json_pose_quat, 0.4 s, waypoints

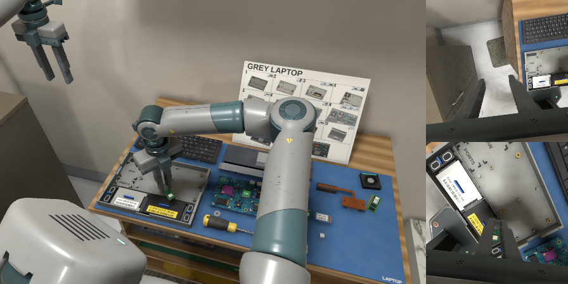R 519 21 897, -1 -1 -100, 65 -76 0, 14. L 698 340 1154, 0 -1 -100, -19 -98 1, 52. Base. Camera -56 -180 1696, 69 6 -72, 8 -100 0
{"right": {"position": [0.519, 0.021, 0.897], "rotation": [0.001, 0.939, 0.344, -0.006], "gripper": 0.014}, "left": {"position": [0.698, 0.340, 1.154], "rotation": [0.003, 0.996, -0.094, -0.001], "gripper": 0.052}, "base": [0.000, 0.000, 0.000]}

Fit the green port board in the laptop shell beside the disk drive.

{"right": {"position": [0.550, 0.134, 0.887], "rotation": [0.001, 0.833, 0.553, 0.000], "gripper": 0.008}, "left": {"position": [0.698, 0.339, 1.154]}}
